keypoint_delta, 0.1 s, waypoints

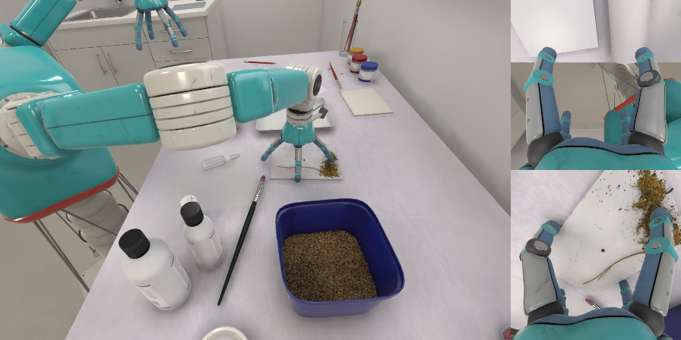R 76 432 493, -1 100 0, -10 0 -100, 123, tips 0 -68 123, 87 0 115, 0 68 123, -88 0 115. L -288 182 783, 0 100 0, 69 0 -73, 126, tips 0 73 123, 73 0 123, 0 -73 123, -73 0 123. Camera 444, -6 68 73, 100 8 0

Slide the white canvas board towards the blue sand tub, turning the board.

R513502487533499477465499524t500504501i499500501m500493502r502500501 L500500500
